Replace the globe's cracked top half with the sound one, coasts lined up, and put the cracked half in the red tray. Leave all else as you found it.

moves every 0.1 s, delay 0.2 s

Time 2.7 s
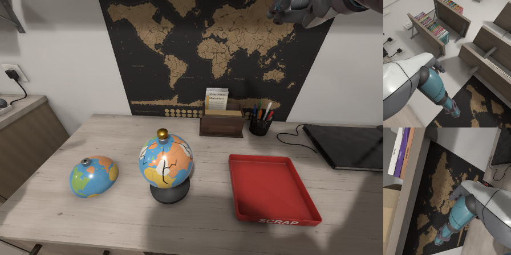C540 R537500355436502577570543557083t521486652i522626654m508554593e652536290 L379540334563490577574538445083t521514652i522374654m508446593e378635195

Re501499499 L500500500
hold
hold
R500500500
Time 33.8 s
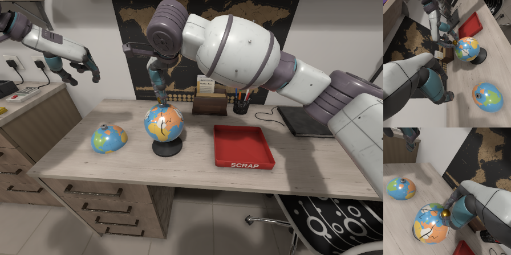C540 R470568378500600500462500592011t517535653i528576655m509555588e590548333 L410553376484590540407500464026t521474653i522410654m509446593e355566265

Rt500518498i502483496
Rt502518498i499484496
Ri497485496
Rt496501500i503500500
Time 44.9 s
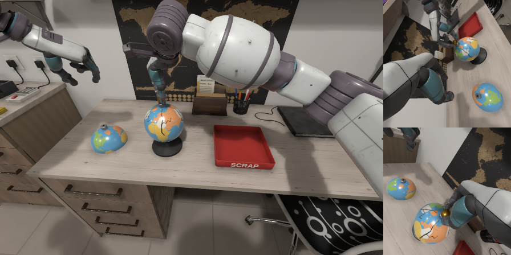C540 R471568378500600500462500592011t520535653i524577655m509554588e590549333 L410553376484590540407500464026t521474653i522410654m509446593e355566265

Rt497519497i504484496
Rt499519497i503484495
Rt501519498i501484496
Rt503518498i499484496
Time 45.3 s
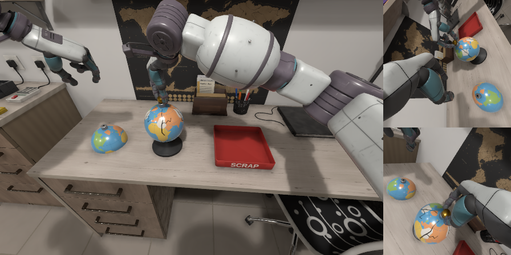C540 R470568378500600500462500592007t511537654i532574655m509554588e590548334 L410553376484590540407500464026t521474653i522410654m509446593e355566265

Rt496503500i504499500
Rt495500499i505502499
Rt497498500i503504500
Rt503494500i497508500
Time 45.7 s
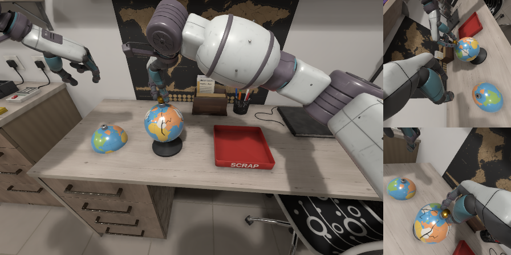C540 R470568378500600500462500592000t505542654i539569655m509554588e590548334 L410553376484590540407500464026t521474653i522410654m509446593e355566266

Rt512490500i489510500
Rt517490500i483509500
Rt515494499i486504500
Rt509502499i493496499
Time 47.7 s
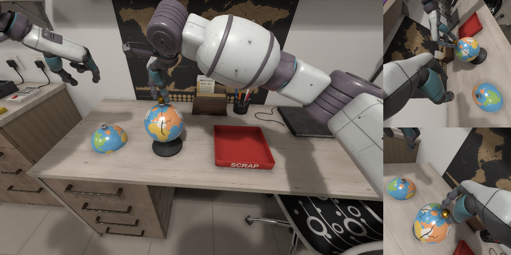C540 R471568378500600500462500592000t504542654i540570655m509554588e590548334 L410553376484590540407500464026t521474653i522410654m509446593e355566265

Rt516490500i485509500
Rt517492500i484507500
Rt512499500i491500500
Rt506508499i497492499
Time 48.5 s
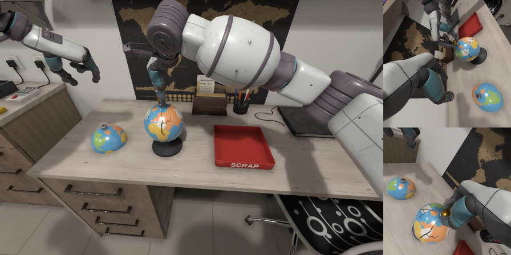C540 R471568378500600500462500592012t522534653i524578655m509554588e590549333 L410553376484590540407500464026t521474653i522410654m509446593e355566265

Rt497516497i504486496
Rt497517497i505485496
Rt497518497i505485496
Rt498519497i504484495
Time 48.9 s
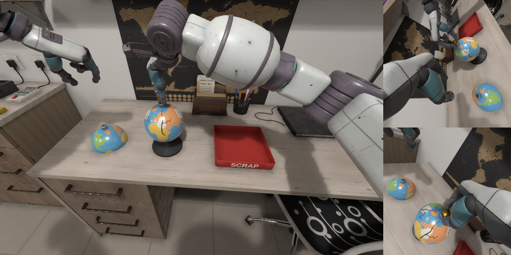C540 R470568378500600500462500592010t518535654i526577655m509554588e590549334 L410553376484590540407500464026t521474653i522410654m509446593e355566265

Rt500519497i503484495
Rt501519498i501484496
Rt496505500i504496500
Rt496502500i504499500
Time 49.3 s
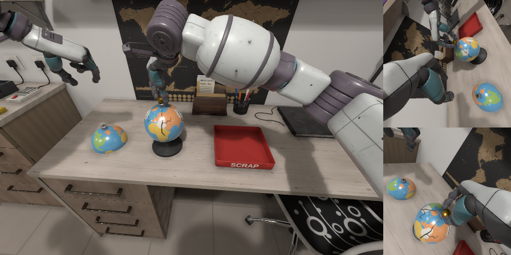C540 R470568378500600500462500592004t509539654i535573655m509554588e590548334 L410553376484590540407500464026t521474653i522410654m509446593e355566265

Rt495500499i504502499
Rt498498500i501504500
Rt505493500i495508500
Rt514490500i488510500
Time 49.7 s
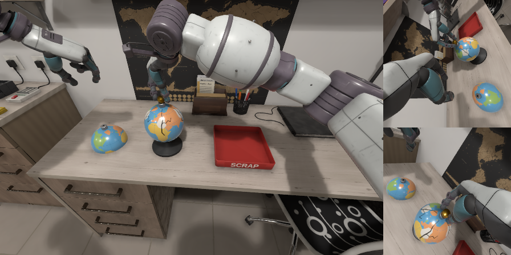C540 R471568378500600500462500592000t503542654i541570655m509554588e590548333 L410553376484590540407500464026t521474653i522410654m509446593e355566265

Rt518491499i483508500
Rt514496499i488503500
Rt508504499i495495499
Rt503512498i500487498
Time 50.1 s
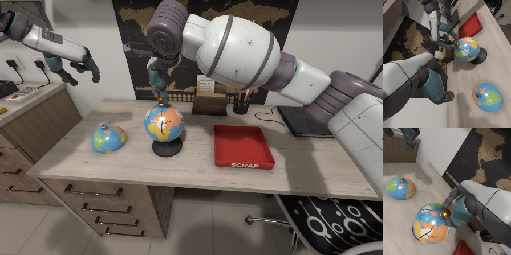C540 R471568378500600500462500592014t515533654i529581655m509554588e590549334 L410553376484590540407500464026t521474653i522410654m509446593e355566265

Rt502516497i502485497
Rt498515497i502486497
hold
Rt497515497i504486496
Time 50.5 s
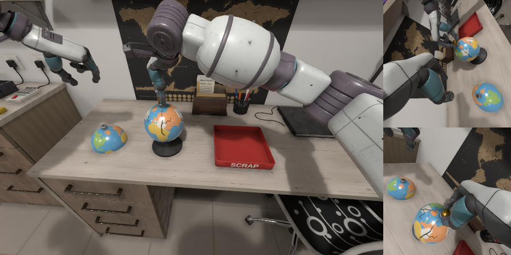C540 R471568378500600500462500592011t522534653i524578655m509554588e590549333 L410553376484590540407500464026t521474653i522410654m509446593e355566265

Rt496516497i505485496
Rt496518497i506485495
Rt497519497i504484495
Rt499519497i503484495
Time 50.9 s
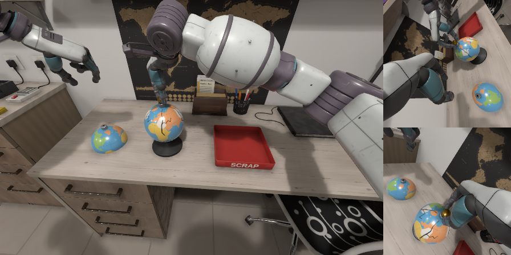C540 R471568378500600500462500592010t517535654i528577655m509554588e590549334 L410553376484590540407500464026t521474653i522410654m509446593e355566265

Rt502518498i501484496
Rt503518498i499484496
Rt496503500i503499500
Rt495500500i504502500
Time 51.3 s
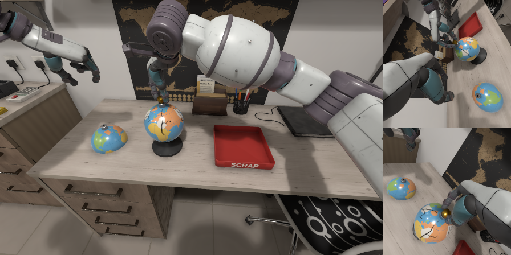C540 R471568378500600500462500592001t507541653i537571655m509554588e590548334 L410553376484590540407500464026t521474653i522410654m509446593e355566265

Rt496498500i503503500
Rt502494500i498506500
Rt511491500i490509500
Rt518490500i484510500
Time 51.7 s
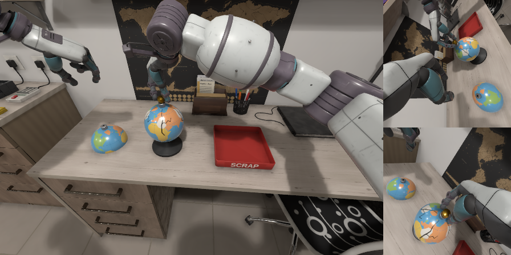C540 R471568378500600500462500592001t501541654i542571655m509554588e590549333 L410553376484590540407500464026t521474653i522410654m509446593e355566265

Rt517493499i486506500
Rt510501499i492498500
Rt504510498i498490498
Rt502515497i501485497
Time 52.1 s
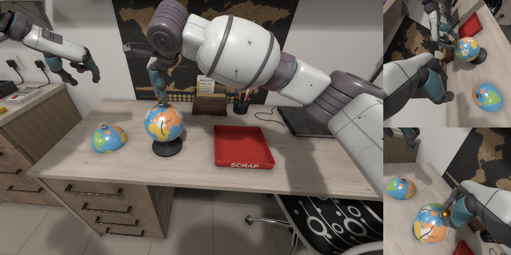C540 R471568378500600500462500592016t519532654i526582655m509554588e590549334 L410553376484590540407500464026t521474653i522410654m509446593e355566265

Rt498515497i502486497
hold
Rt497515497i503486496
Rt497516497i505486496
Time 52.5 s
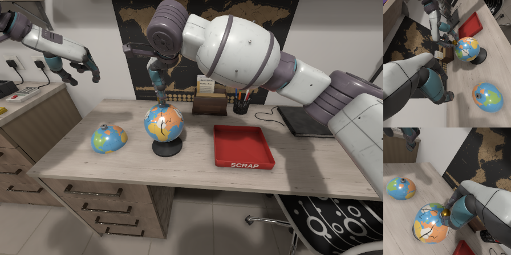C540 R471568378500600500462500592011t522535653i523577655m509554588e590549333 L410553376484590540407500464026t521474653i522410654m509446593e355566265

Rt496517497i506485496
Rt497518497i506484495
Rt498519497i503484495
Rt500519498i501484496
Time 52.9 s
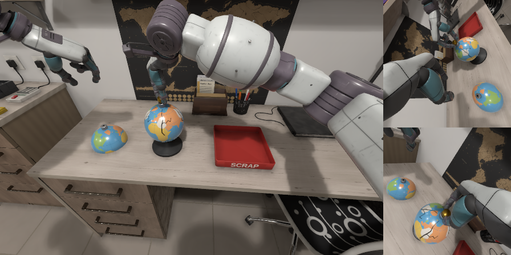C540 R470568378500600500462500592009t515536654i529576655m509554588e590549334 L410553376484590540407500464026t521474653i522410654m509446593e355566265

Rt502518498i499484496
Rt496504500i504497500
Rt496501499i505500499
Rt496500499i505502499
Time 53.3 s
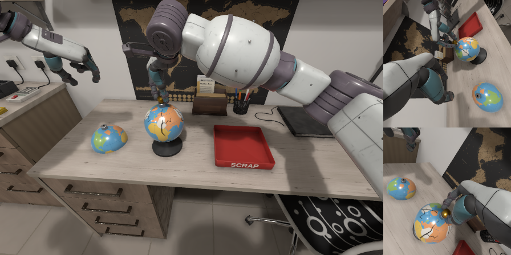C540 R470568378500600500462500592001t507541654i537571655m509554588e590548334 L410553376484590540407500464026t521474653i522410654m509446593e355566265

Rt500497500i501505500
Rt506492500i493508500
Rt515489500i486509500
Rt517491500i483507500
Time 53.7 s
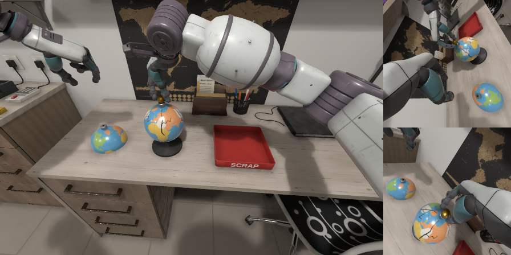C540 R471568378500600500462500592002t502541653i542573655m509554588e590548333 L410553376484590540407500464026t521474653i522410654m509446593e355566265

Rt513497500i489502500
Rt507506499i496494499
Rt503514498i501486498
Rt502516497i502485497
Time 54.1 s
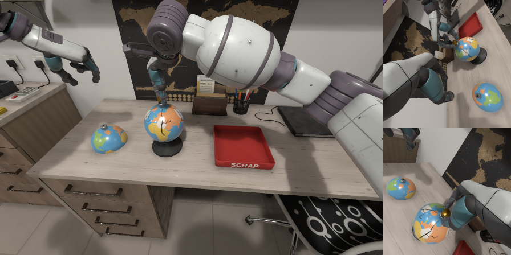C540 R471568378500600500462500592017t520531654i524582655m509554588e590549333 L410553376484590540407500464026t521474653i522410654m509446593e355566265

Rt498514497i502486497
Rt497514497i503486496
Rt496515497i504486496
Rt496516496i505486495
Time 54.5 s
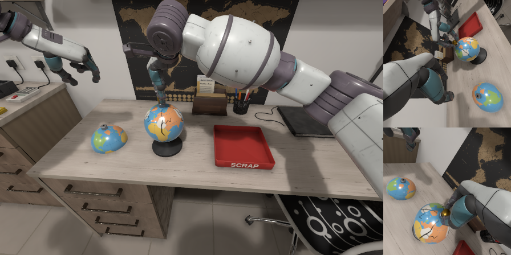C540 R471568378500600500461500592011t522535654i524577655m509554588e590549333 L410553376484590540407500464026t521474653i522410654m509446593e355566265

Rt496518496i505485495
Rt497519497i505484496
Rt498520498i503484496
Rt501519498i501484496
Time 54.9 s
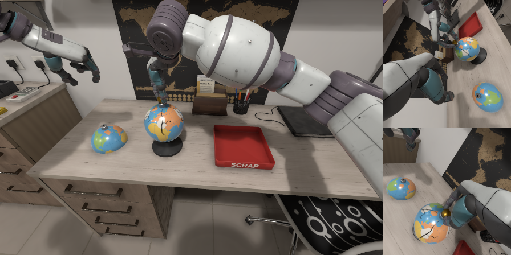C540 R470568378500600500462500592009t515536653i530575655m509554588e590549334 L410553376484590540407500464026t521474653i522410654m509446593e355566265

Rt503518498i498485496
Rt496502500i503499500
Rt495499500i504502500
Rt497497500i503504500
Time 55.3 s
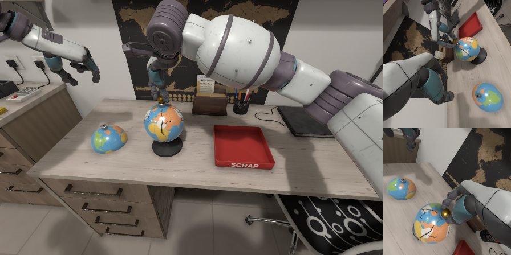C540 R470568378500600500462500592000t506543654i538569655m509554588e590548334 L410553376484590540407500464026t521474653i522410654m509446593e355566265

Rt504494500i497508500
Rt513490500i489510500
Rt518490500i484509500
Rt515495499i486504500
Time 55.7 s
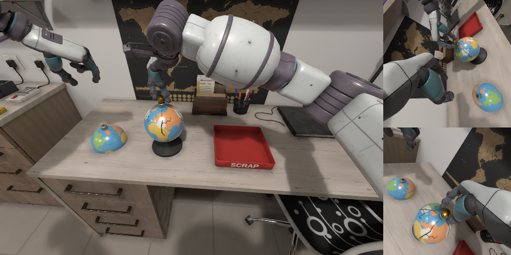C540 R471568378500600500462500592004t503540654i541574655m509554588e590549333 L410553376484590540407500464026t521474653i522410654m509446593e355566265

Rt509503499i493497499
Rt504511498i499489498
Rt502515497i502485497
Rt498515497i502486497
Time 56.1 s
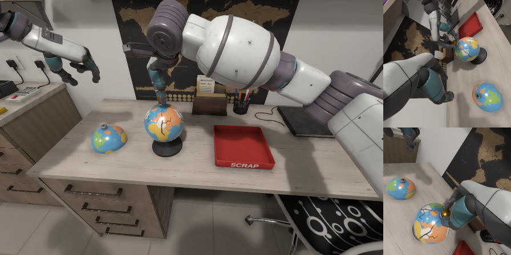C540 R471568378500600500462500592015t522533653i524581655m509554588e590549333 L410553376484590540407500464026t521474653i522410654m509446593e355566265

hold
Rt497515497i503486496
Rt496516497i505486496
Rt496517497i506485496
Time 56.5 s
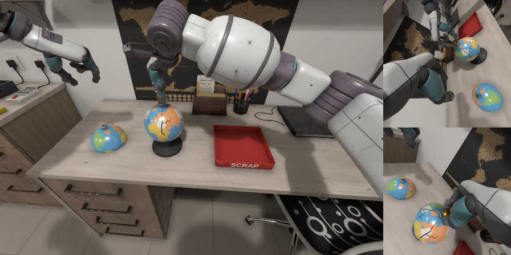C540 R471568378500600500461500592011t521535653i524577655m509554588e590549333 L410553376484590540407500464026t521474653i522410654m509446593e355566265

Rt496518497i505484496
Rt498519497i503483495
Rt500519497i501484495
Rt503518498i500484496
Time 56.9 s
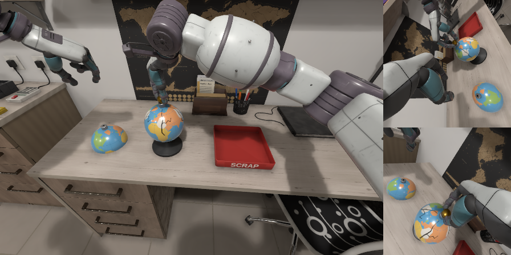C540 R470568378500600500462500592007t512537654i532575655m509554588e590549334 L410553376484590540407500464026t521474653i522410654m509446593e355566265

Rt496504500i504498500
Rt495501500i505501500
Rt496499500i504502500
Rt501495500i500505500
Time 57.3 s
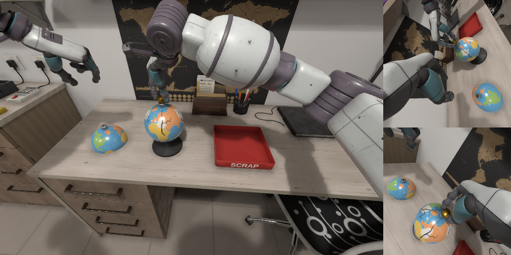C540 R470568378500600500462500592000t505542654i539570655m509554588e590548334 L410553376484590540407500464026t521474653i522410654m509446593e355566265

Rt509491500i492509500
Rt516490500i485510500
Rt517492500i484507500
Rt511499499i490500499
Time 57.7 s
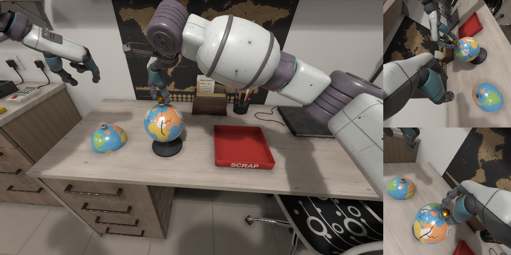C540 R471568378500600500462500592007t506538654i539576655m509554588e590549333 L410553376484590540407500464026t521474653i522410654m509446593e355566265

Rt506508498i497491498
Rt502515497i501485497
Rt498515497i502485497
hold
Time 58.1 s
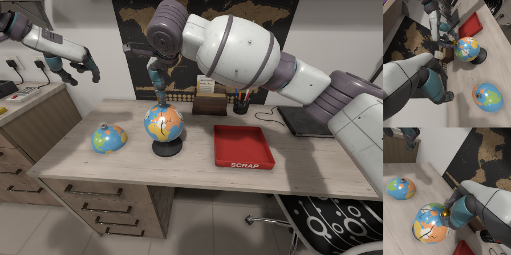C540 R471568378500600500462500592013t522533653i524579654m509554588e590549333 L410553376484590540407500464026t521474653i522410654m509446593e355566265

Rt497515497i503486496
Rt497515497i504486496
Rt496517497i505485496
Rt496518497i505485496
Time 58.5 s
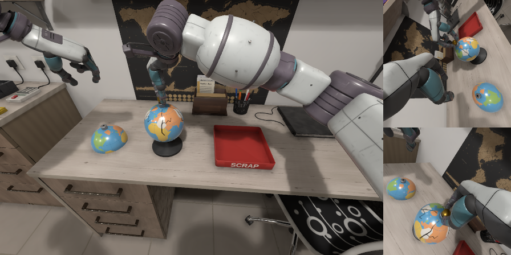C540 R471568378500600500462500592011t520535654i524577655m509554588e590549333 L410553376484590540407500464026t521474653i522410654m509446593e355566265

Rt497519497i505484496
Rt499520497i504483495
Rt501519497i501483495
Rt496505500i503497500
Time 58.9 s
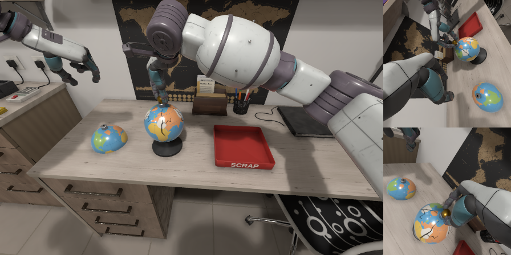C540 R470568378500600500462500592007t511538654i533574655m509554588e590548334 L410553376484590540407500464026t521474653i522410654m509446593e355566265

Rt496501500i503501500
Rt495499500i504502500
Rt499497500i502504500
Rt506493500i496508500
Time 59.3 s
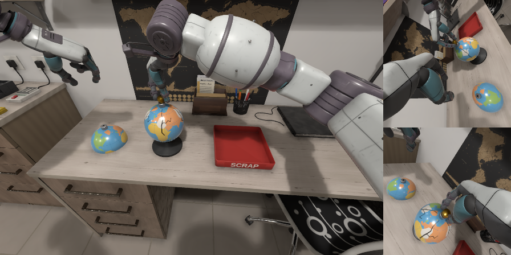C540 R471568378500600500462500592000t504542654i540570655m509554588e590548334 L410553376484590540407500464026t521474653i522410654m509446593e355566265

Rt514490500i487510500
Rt518491500i483508500
Rt514496499i487503500
Rt508504499i495495499
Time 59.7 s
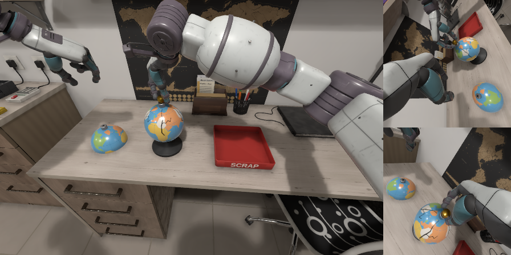C540 R471568378500600500462500592010t509536654i536578655m509554588e590549333 L410553376484590540407500464026t521474653i522410654m509446593e355566265

Rt503512498i500487498
Rt502516497i502484497
Rt498514497
Rt498514497i502487496
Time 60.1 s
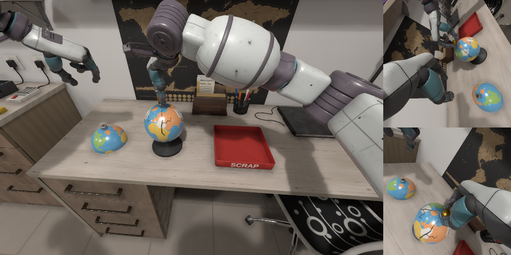C540 R471568378500600500462500592012t522534653i524578655m509554588e590549333 L410553376484590540407500464026t521474653i522410654m509446593e355566265

Rt497514497
Rt498515497i503487496
Rt498515497i504487496
Ri504486496
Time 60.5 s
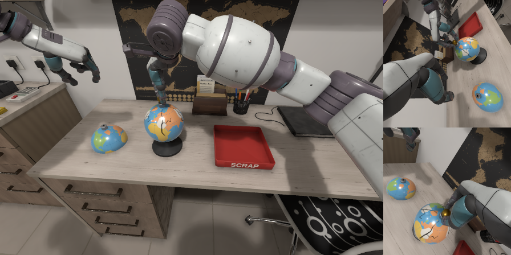C540 R471568378500600500462500592011t520535654i524577655m509554588e590549333 L410553376484590540407500464026t521474653i522410654m509446593e355566265

Rt498516496
Ri502486495
hold
Rt498500500i502501500
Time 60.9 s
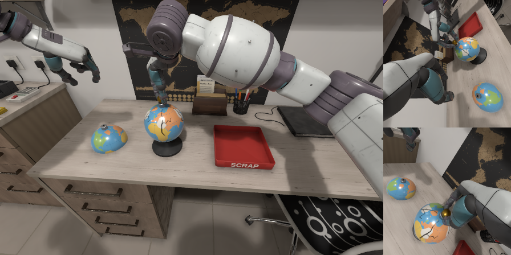C540 R470568378500600500462500592009t516536654i528576655m509554588e590549334 L410553376484590540407500464026t521474653i522410654m509446593e355566265

Rt498497500i503505500
Rt498497500i502505500
Rt502497500i499504500
Rt506497500i495503500
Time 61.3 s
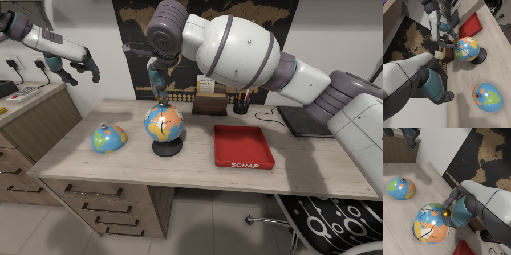C540 R471568378500600500462500592011t513535653i531577655m509554588e590549334 L410553376484590540407500464026t521474653i522410654m509446593e355566265

Rt509498500i492502500
Rt508498500i493501500
Rt505503500i497496500
Rt502511498i500489498
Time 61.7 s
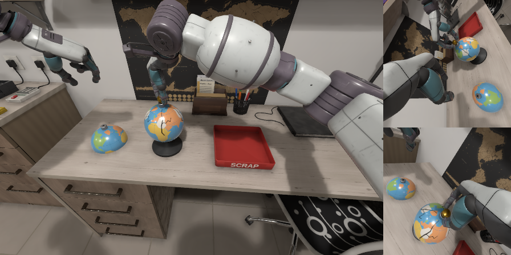C540 R471568378500600500462500592017t518531653i527582655m509554588e590549333 L410553376484590540407500464026t521474653i522410654m509446593e355566265

Rt501516497i502485497
Rt498515497i502486497
hold
Rt498514497
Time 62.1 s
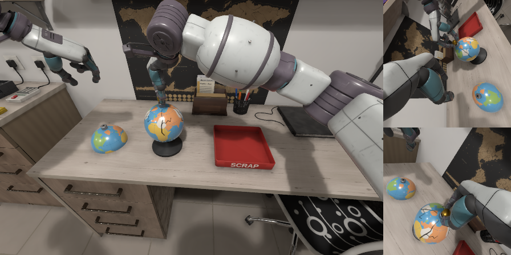C540 R471568378500600500462500592012t523534653i524578654m509554588e590549333 L410553376484590540407500464026t521474653i522410654m509446593e355566265

hold
Ri502487496
Rt498514497
Ri503486496
hold
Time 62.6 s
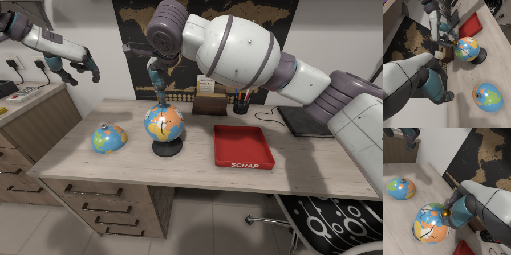C540 R470568378500600500462500592011t521535653i524577655m509554588e590549334 L410553376484590540407500464026t521474653i522410654m509446593e355566265

hold
Rt502514497i501488496
Rt501507498i500494498
Rt500499499i500503499
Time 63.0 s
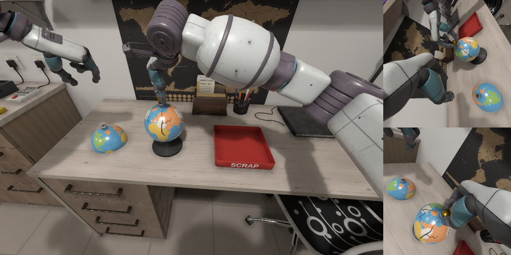C540 R470568378500600500462500592011t519535654i526577655m509554588e590549334 L410553376484590540407500464026t521474653i522410654m509446593e355566265

Rt499496500i501505500
hold
Rt500498500i499503500
Rt501499500
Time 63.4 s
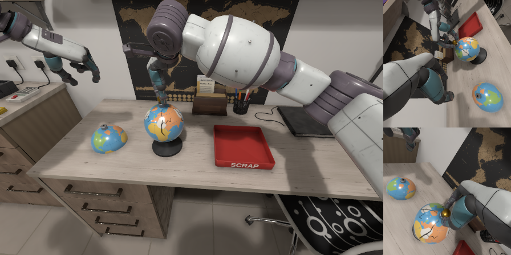C540 R471568378500600500462500592016t519532653i526581655m509554588e590549333 L410553376484590540407500464026t521474653i522410654m509446593e355566265

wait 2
Rt501501500i498501500m500500504
Rm499500505
Rt501503500
Rt501506500i500497500m500500502
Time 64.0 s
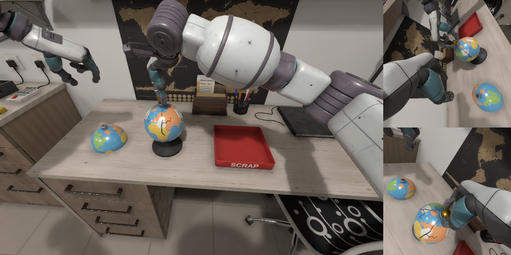C540 R471568378500600500462500592018t520531653i524583655m509554589e590549333 L410553376484590540407500464026t521474653i522410654m509446593e355566265

Rt501506500i500496500
Rt501500499i500496500
Ri500496500
Ri500496500
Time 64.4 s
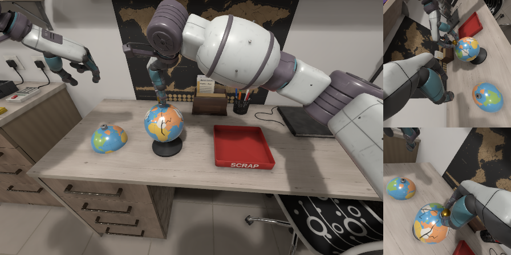C540 R471568378500600500461500592014t521534654i523581655m509554593e590549333 L410553376484590540407500464026t521474653i522410654m509446593e355566265

Rt500501500i500499500
Rt500506499i500497499m500500499
Rt501510498i501493498m500499496
Rt501512498i501491498
R500500500500499500500m500500496
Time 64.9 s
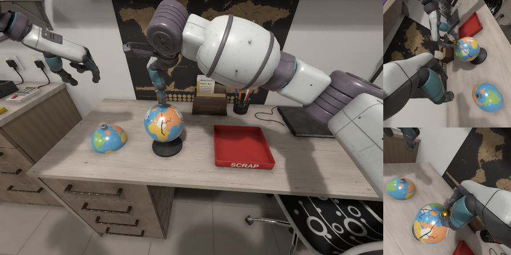C540 R471568378500600500462500592013t521533653i523578655m509554593e590549333 L410553376484590540407500464026t521474653i522410654m509446593e355566265

R500500500500491500500m500500496
R499500500500481500500m500500496
R499501500499471500500i502490497m500500496
R499501500499464500500
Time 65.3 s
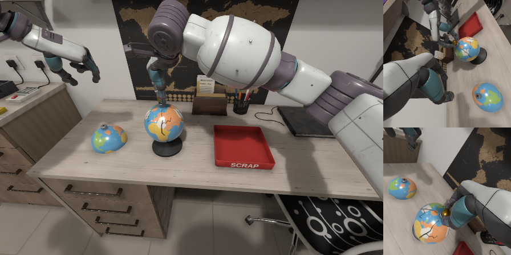C540 R471568378500600500457500590011t521535653i523578655m509554587e591549333 L410553376484590540407500464026t521474653i522410654m509446593e355566265

R499501500499461500500m500500496
R499501500499461500500
R499501500499462500500m500501497
R499500499499461500500
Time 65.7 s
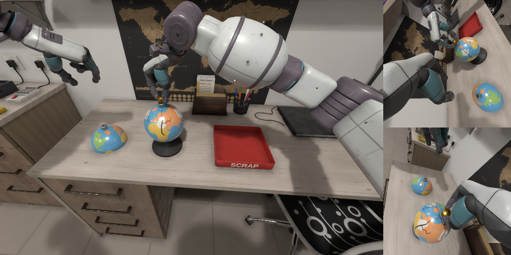C540 R470568378501600501420501560011t521535653i524578655m509554583e594552332 L410553376484590540407500464026t521474653i522410654m509446593e355566265

R499500499500461500500
R499500499500465500500m500501498
R499500499500472500500
R499499500500483500500
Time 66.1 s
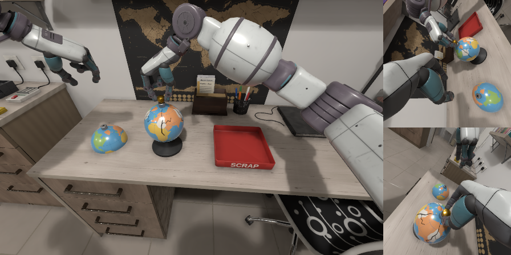C540 R470568378501600502400501508011t521535653i524578655m509555580e590556333 L410553376484590540407500464026t521474653i522410654m509446593e355566265

R499497500500493499500
hold
hold
Rt503511498i501492498
